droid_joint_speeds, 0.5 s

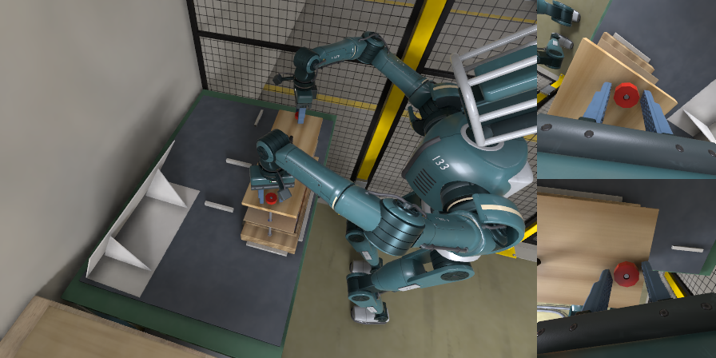R joints 109 41 -93 89 -75 100 -142, 493 -207 272, 0 0 -100, 19 -98 0, 43. L joints 122 22 -120 71 -57 86 143, 547 152 272, 0 0 -100, 97 24 0, 43. Torso joints 368. Base. Camera 500 631 985, 7 -60 -79, -99 -13 1

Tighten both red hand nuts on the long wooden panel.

[-0.03, 0.00, 0.05, 0.00, -0.02, 0.03, -0.64, 0.61, 0.06, -0.04, -0.12, 0.00, 0.10, -0.06, 0.60, 0.60, 0.001, 0.000, 0.000, 0.000]
